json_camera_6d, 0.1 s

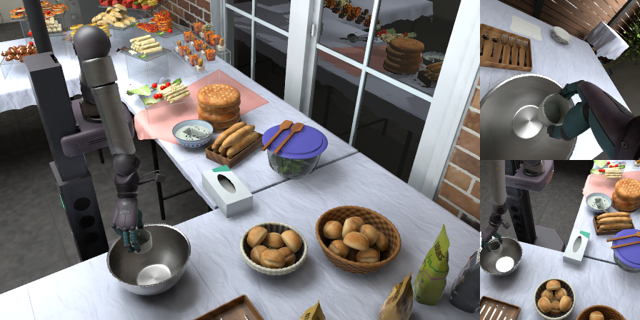R -311 243 1292, 9 82 57, -6 58 -82, 57, tips 15 9 124, 24 82 126, 6 79 125, -10 43 56, -22 42 51. Camera 1128, 0 -82 -58
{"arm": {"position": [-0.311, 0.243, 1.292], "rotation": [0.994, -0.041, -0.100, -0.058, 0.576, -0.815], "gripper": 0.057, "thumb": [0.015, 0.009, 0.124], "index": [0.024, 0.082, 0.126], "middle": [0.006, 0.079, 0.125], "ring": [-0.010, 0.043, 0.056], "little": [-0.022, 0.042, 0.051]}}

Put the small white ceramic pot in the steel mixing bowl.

{"arm": {"position": [-0.310, 0.244, 1.293], "rotation": [0.994, -0.041, -0.100, -0.058, 0.577, -0.815], "gripper": 0.042, "thumb": [0.016, 0.019, 0.124], "index": [0.023, 0.074, 0.125], "middle": [0.006, 0.076, 0.125], "ring": [-0.011, 0.042, 0.056], "little": [-0.022, 0.042, 0.051]}}
